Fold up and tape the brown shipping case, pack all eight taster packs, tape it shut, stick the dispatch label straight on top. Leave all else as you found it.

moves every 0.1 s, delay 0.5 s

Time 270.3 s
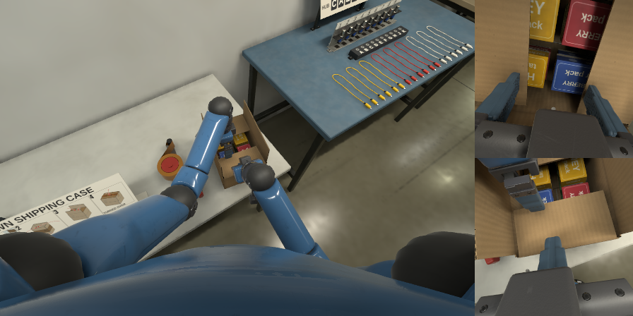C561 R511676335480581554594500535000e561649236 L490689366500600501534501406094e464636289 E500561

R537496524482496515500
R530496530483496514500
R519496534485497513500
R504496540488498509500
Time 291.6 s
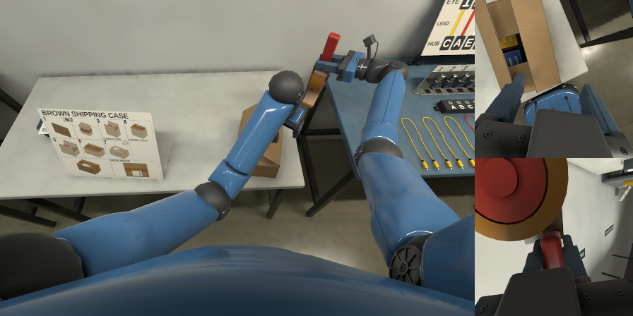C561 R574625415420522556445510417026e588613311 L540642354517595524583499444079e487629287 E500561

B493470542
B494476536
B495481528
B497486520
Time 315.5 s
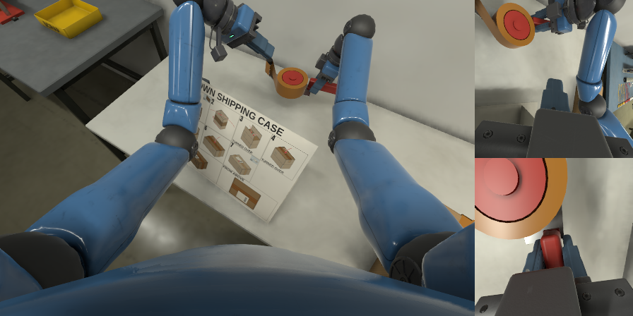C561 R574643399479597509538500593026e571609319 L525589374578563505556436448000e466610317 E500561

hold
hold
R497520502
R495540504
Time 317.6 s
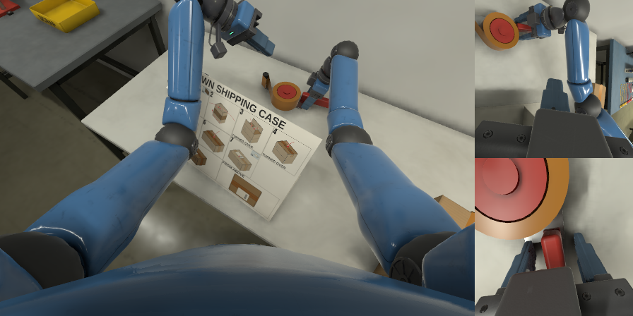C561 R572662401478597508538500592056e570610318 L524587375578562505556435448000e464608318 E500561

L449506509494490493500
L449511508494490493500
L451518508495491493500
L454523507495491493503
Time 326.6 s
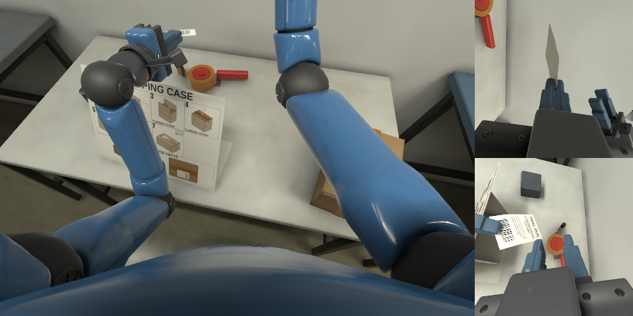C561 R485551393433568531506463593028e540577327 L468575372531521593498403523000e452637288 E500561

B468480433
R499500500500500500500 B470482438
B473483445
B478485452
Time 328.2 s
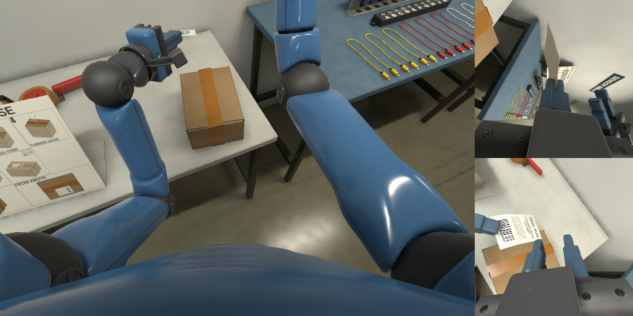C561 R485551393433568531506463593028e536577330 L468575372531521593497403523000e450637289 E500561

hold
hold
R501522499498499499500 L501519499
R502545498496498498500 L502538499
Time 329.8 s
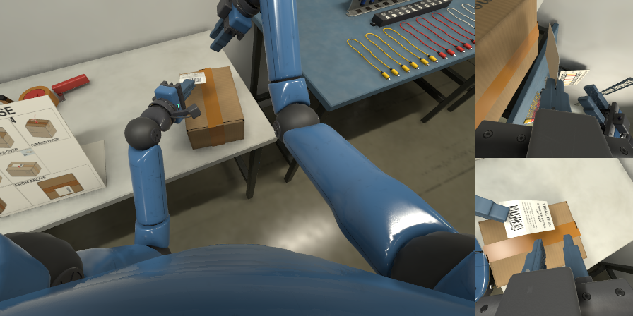C561 R487600391443581511492481598028e537600322 L469615372532521592498403523000e449649253 E500561

R500499499500500500500
hold
hold
hold
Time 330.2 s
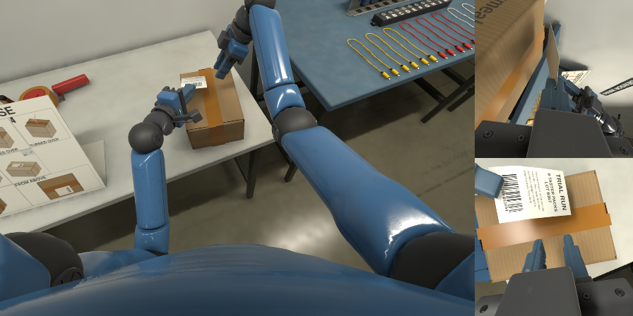C561 R488622390453588492481499598028e535598322 L469615372532521592498403523000e449649253 E500561

hold
R500499500
R500499501
hold
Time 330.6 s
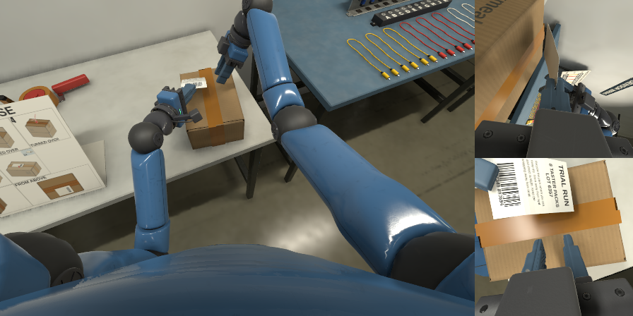C561 R488622390454588491481500598028e535598323 L469615372532521592498403523000e449649253 E500561

hold
hold
L500509501498500500500
L500518503496499499500
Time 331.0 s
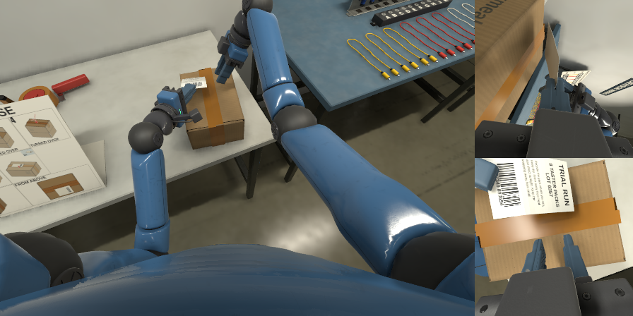C561 R488622390454588491481500598028e535598323 L469615372532521592498403523000e449649253 E500561

L500520502495499499500
R497500499 L500519499494500500500
R482504496 L500517496492500499500
R466509493 L501516495489499499500
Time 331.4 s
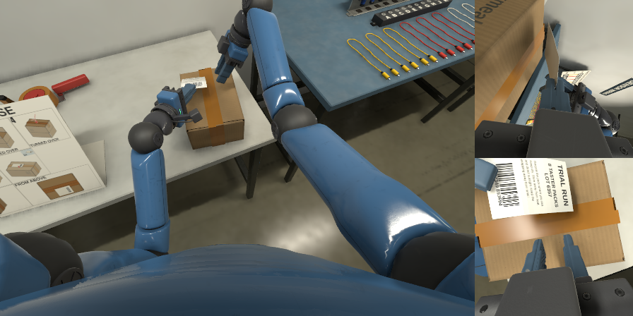C561 R488622390454588491481500598028e535598323 L469617372532522592498403524000e449649253 E500561

R458511492500499500500 L501514495489499499500
R460512492 L500512497491500499500
R473515494 L500507499494500499500
R487518497
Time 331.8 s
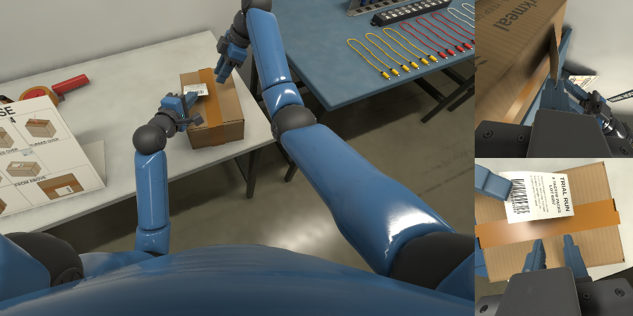C561 R485623389454588491481500598028e533598322 L469625372532531590496406534000e449649251 E500561

R496516499
R499512500
R500506500
hold
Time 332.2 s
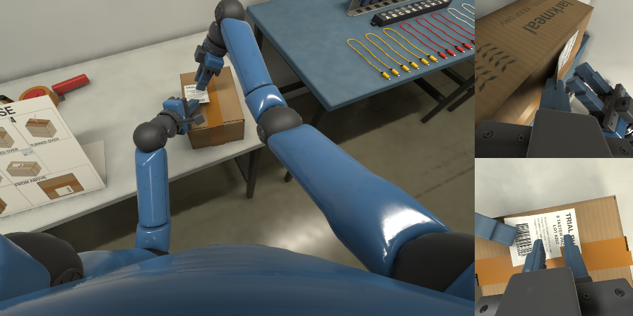C561 R469629386454588491480500598028e526597320 L470631371532542585494411546000e450649254 E500561

hold
L500498499501501500514
L500497499
L501496500
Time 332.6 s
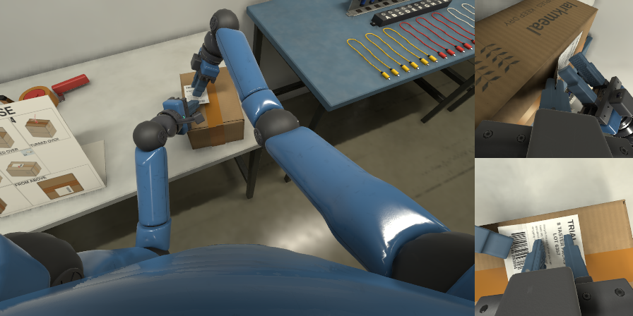C561 R468633386454588491480500598028e525598320 L469631371531543585495412547000e449649254 E500561

L501494500
L501494500
L500495498
L497497491
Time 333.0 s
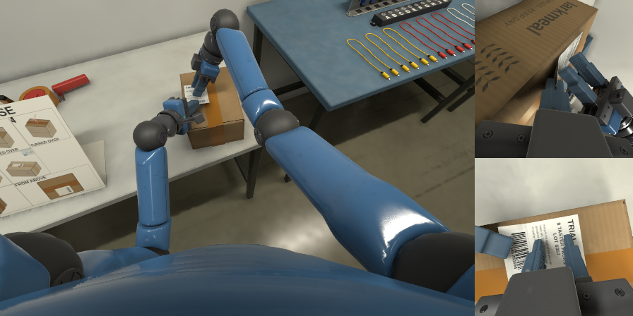C561 R468633386454588490480500598029e525598320 L469631371531543585495412547000e449649254 E500561

L494498483
L492498480
L491496481498500500519
R500501500 L487486482494500502500
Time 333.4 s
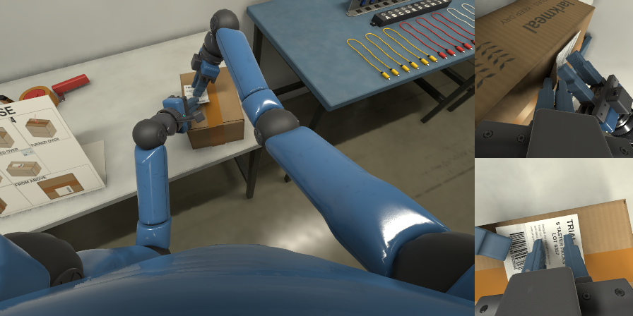C561 R468633386454588490480500598029e525598320 L469630371531543585495412546014e449649255 E500561

R501497500 L482475483491500503522
R501492499 L480472486490500504500
R501488495 L481474490490500504500
R503491482 L488484495
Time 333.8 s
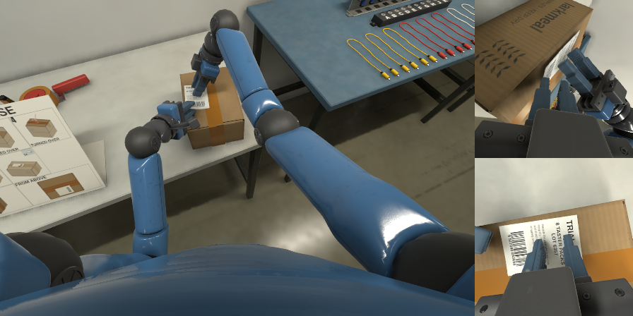C561 R468633387453588491480499598028e525598320 L466628363532543584495412547028e449650249 E500561

R506498472 L496495499498500501500
R505505478 L500499500
R502509490
R500511497
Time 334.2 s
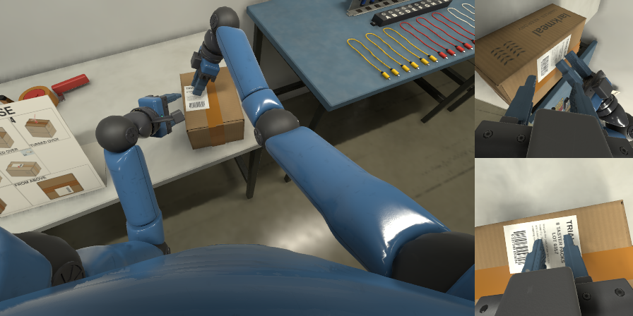C561 R468630385454588491480500598028e525598319 L458616356529556578500419559050e447647263 E500561

R499510500
R500505500
hold
R500500500
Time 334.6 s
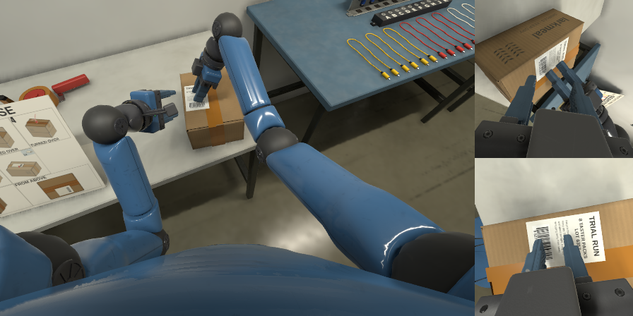C561 R470632377454588491480499598028e526608314 L457615356529557577500420560050e446647266 E500561

R500496500
R500495500
L500499499
hold
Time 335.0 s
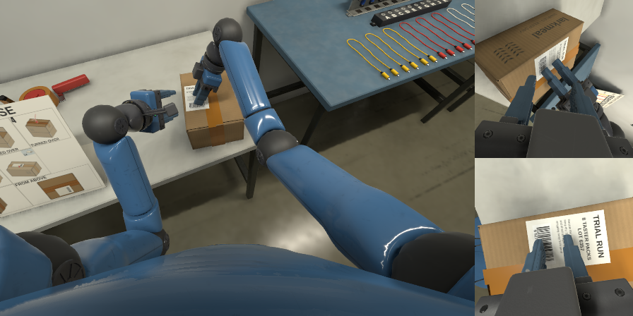C561 R470633377453588491480499598028e527609314 L457615356529557577500420560050e446647266 E500561

hold
R504481501503501502504
R510463501506503504518
R521462499509506507500
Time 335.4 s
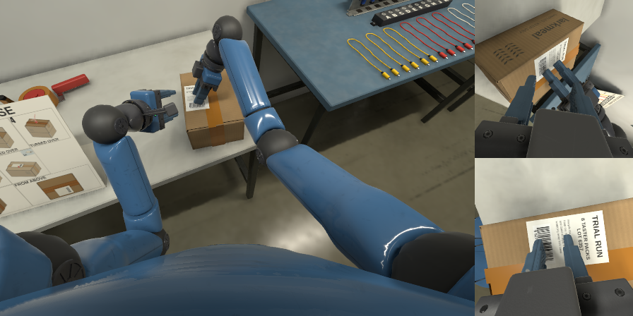C561 R470632377454588491480500598028e527608313 L457615356529558577500420560050e446647266 E500561

R530468498512508510528
R534469498512507510500
R532472499510506509500
R519483500506504506500
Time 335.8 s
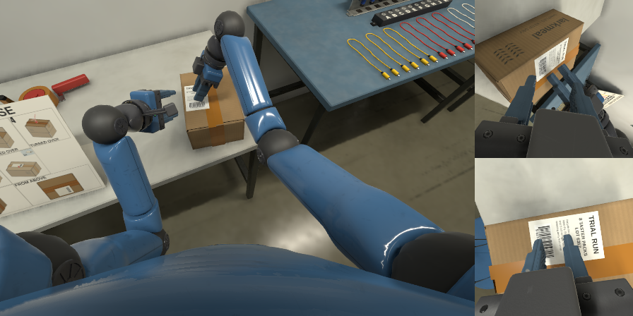C561 R473622377450586498484492598039e528609313 L457615356529558577500420560050e446647266 E500561

R505495500
hold
hold
hold
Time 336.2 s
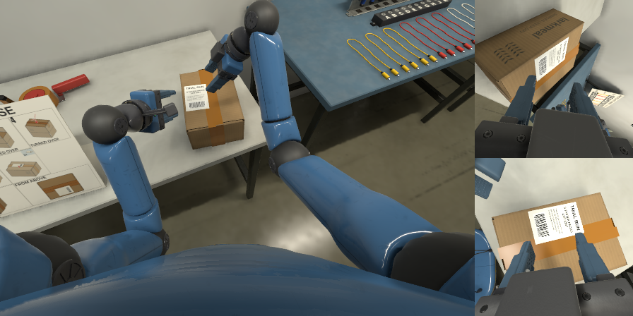C561 R485610376440578517495475597060e537618310 L457615356529558577500420560050e446647266 E500561

hold
hold
hold
hold
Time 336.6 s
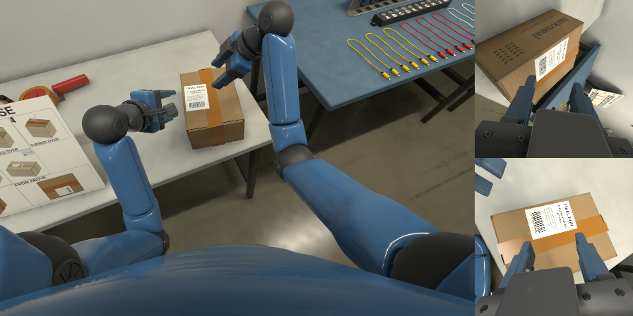C561 R487609376438577519497474597060e539619309 L457615356529558577500420560050e446647266 E500561

hold
hold
hold
hold
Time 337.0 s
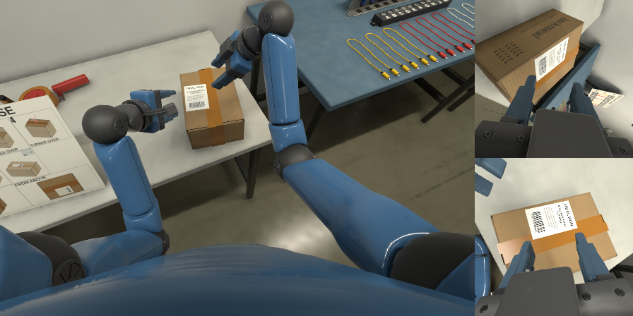C561 R487609376438577519497474597060e539619309 L457615356529558577500420560050e446647266 E500561

hold
hold
hold
hold
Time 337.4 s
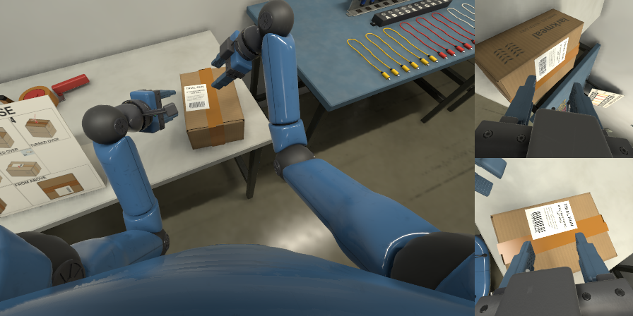C561 R487609376438577519497474597060e539619310 L457615356529558577500420560050e446647266 E500561

hold
hold
hold
hold
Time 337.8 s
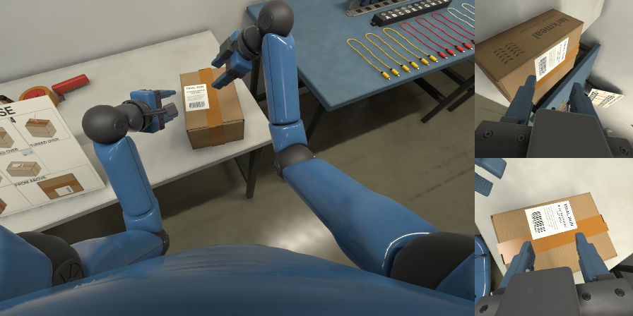C561 R487609376438577519497474597060e539619309 L457615356529558577500420560050e446647266 E500561

done
